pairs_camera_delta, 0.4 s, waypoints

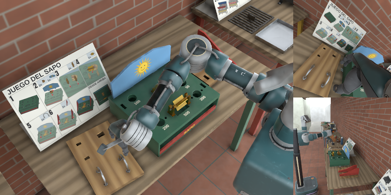R -94 162 1101, 0 62 78, -49 -69 54, 68, tips 15 5 124, 24 88 125, 6 88 125, -10 40 66, -21 39 60. Base. Camera 1152, -1 -64 -77

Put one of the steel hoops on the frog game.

position x=+0 y=+0 z=+0 rotation rx=+0.1 ry=+0.0 rz=+0.0 thumb thumb_x=+0 thumb_y=+0 thumb_z=+0 index index_x=+0 index_y=+0 index_z=+0 middle middle_x=+0 middle_y=+0 middle_z=+0 little little_x=+1 little_y=+0 little_z=-1 | base forward=+3 left=+74 turn_left=-3.4
